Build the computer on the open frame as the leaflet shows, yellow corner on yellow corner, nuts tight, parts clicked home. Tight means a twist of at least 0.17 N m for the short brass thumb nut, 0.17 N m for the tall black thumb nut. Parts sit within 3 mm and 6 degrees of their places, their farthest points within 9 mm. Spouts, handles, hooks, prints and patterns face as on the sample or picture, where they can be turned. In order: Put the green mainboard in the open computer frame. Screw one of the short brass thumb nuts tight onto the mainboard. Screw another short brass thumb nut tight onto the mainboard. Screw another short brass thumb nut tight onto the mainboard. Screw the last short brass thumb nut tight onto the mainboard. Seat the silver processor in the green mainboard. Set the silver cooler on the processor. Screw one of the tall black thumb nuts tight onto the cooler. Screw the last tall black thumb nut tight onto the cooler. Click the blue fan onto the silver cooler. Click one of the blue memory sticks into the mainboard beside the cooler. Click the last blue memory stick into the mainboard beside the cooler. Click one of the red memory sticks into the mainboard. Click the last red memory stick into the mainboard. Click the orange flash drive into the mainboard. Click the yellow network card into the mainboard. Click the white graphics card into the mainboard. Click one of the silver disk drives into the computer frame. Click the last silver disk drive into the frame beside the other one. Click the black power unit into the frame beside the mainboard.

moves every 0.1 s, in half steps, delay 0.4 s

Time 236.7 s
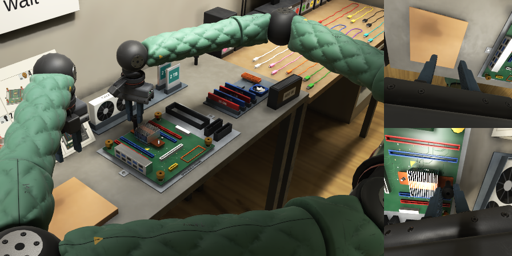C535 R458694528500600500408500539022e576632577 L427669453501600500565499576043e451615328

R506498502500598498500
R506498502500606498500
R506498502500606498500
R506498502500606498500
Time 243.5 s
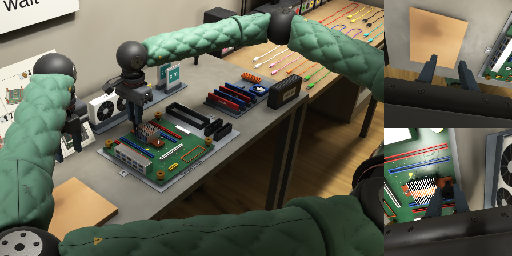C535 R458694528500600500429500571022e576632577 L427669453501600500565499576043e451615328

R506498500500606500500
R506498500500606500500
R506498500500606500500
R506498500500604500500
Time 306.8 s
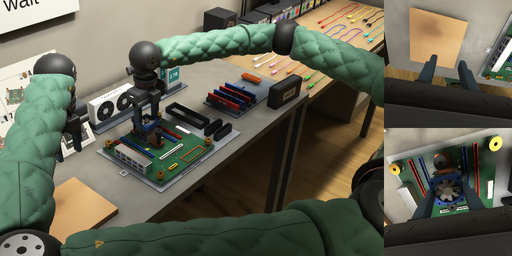C535 R468690521500600500565500576055e580642580 L427669453501600500565500576043e451616328

R502506498
R502508498
R502508500
R504510500
R504510500
R504506500
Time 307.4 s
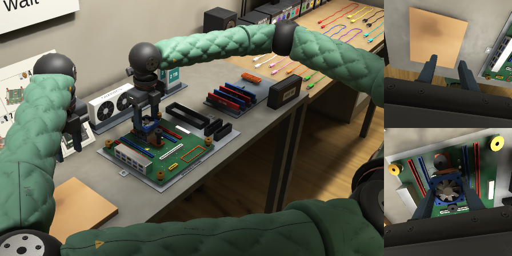C535 R468691520500600500565500576055e580643580 L427669453501600500565499576043e451616328

R502502500
hold
hold
R502500500
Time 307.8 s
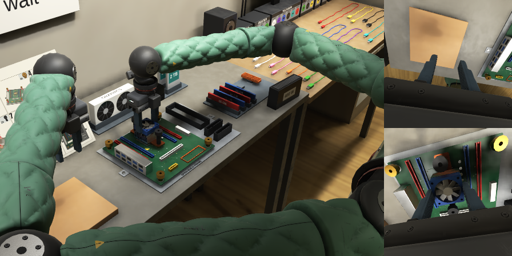C535 R468694520500600500565500576055e580644580 L427669453501600500565500576043e451616328

R502504500
R502508500e492508494
R502512500e492510494
R502518500e492514494
R502520500e492518494
R500520500e492516494
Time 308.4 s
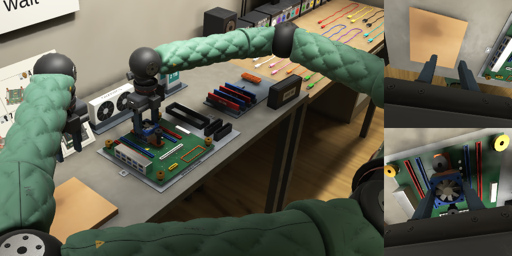C535 R468695520500600501565500576055e580644580 L427669453500600500565499576043e451616328

Re492516494
hold
hold
R500510500
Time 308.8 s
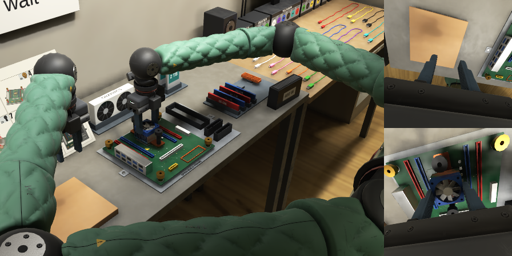C535 R468695520500600501565500576055e580644580 L427669453500600500565500576043e451616329

R500502500498502500510
R500500500498502500509
hold
hold
R504494500
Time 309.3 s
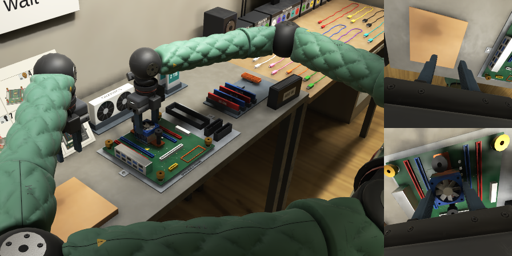C535 R468695520500600500565500576055e580644580 L427669453501600500565500576043e451616329

hold
hold
hold
hold
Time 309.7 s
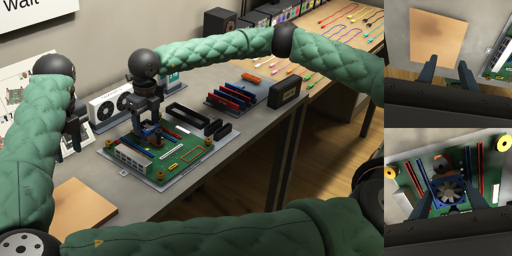C535 R467696520500600500565500576064e579644580 L427669453501600500565499576043e451616328

hold
hold
R502498498
hold
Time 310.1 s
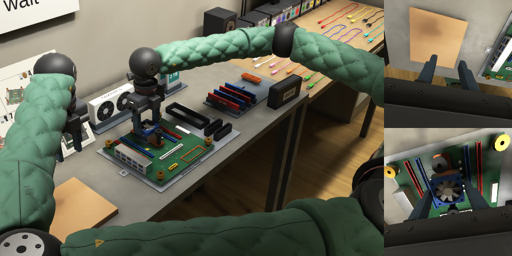C535 R468695520500600500565500576064e580644580 L427669453500600500565500576043e451616328

hold
hold
R504472500
R508448504
R526448518
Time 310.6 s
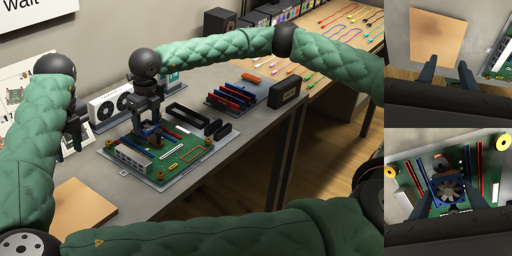C535 R468695520500600500565500576064e580644580 L427669453501600500565500576043e451616328

R545462537
R565474557
R577484567500500500460
R585492574
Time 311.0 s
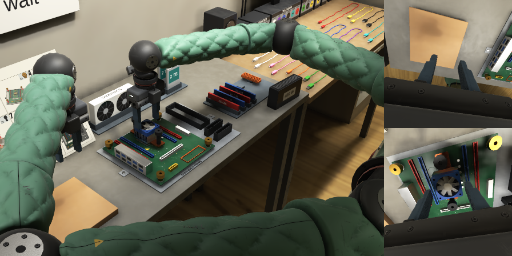C535 R469689521500600500565500576064e580642580 L427669453501600500565499576043e451616328

R583496571
R583500573e587502532
R583500571
R585500574
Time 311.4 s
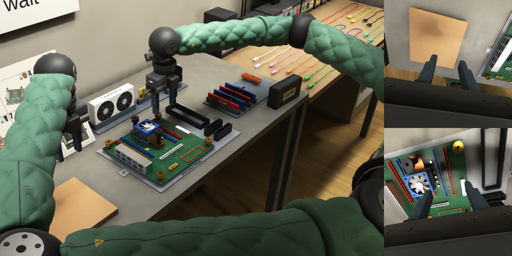C535 R483684534500600500565500576064e594639588 L427669453500600500565500576043e451616328

R585502576
R583504573
R583504571
R583506571e584504507
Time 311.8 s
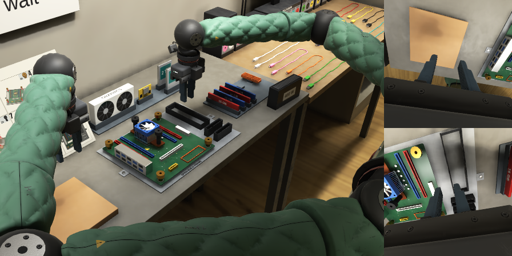C535 R500684550500600500565500576024e615639596 L427669453501600500565499576043e451616328

R581508571e584500505
R583510573e586502502 Le496502514
R581510569e578510497
R581510571e580500495
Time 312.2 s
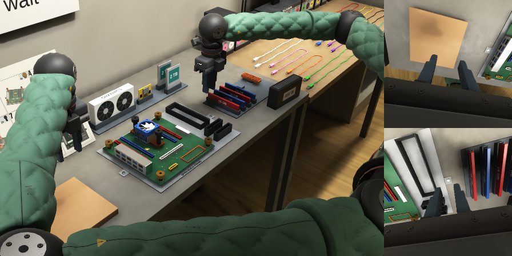C535 R518686566500600500565500576024e638640600 L427669453500600500565500576043e451616328

R577522565
R559518551
R537516533
R520512516
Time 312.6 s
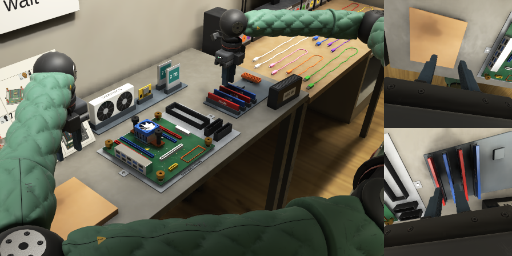C535 R536688582500600500565500576024e659640600 L427668453500600500565500576043e451615328

hold
hold
hold
hold
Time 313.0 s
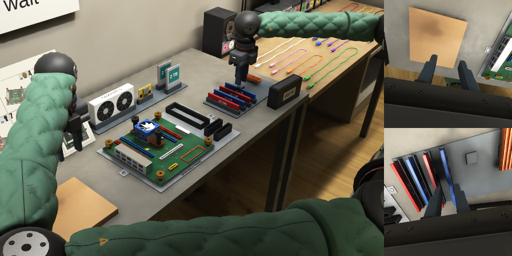C535 R547693593500600500565500576024e673641599 L427669453500600500565500576043e451616328

hold
R498496496
hold
hold
hold
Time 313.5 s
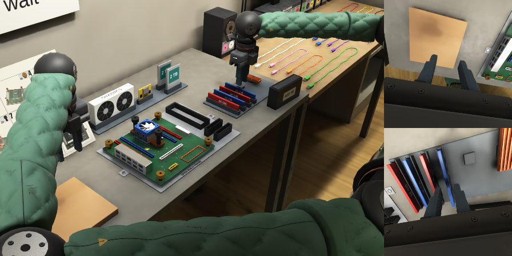C535 R547693593500600500565500576024e674641599 L427669453500600500565500576043e451616328

R502514498
R502532500502498500500
R502538500
R500532500
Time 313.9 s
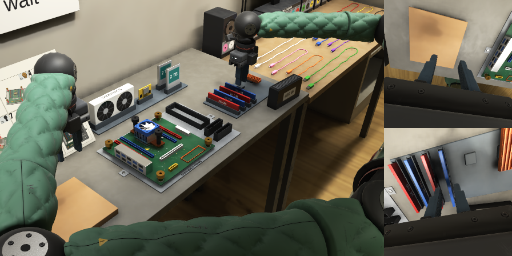C535 R547693593500600500565500576024e673641599 L427669453500600500565500576043e451616328

R500516498
hold
hold
R502496498500500500476
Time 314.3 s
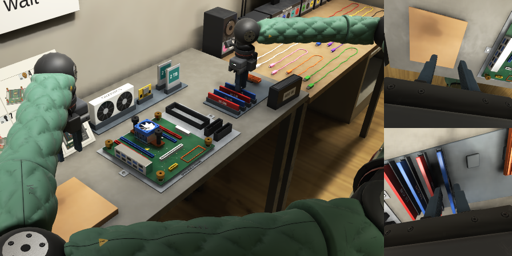C535 R547700593500600501564499576024e673643599 L427669453500600500565500576043e451616328

hold
hold
hold
hold
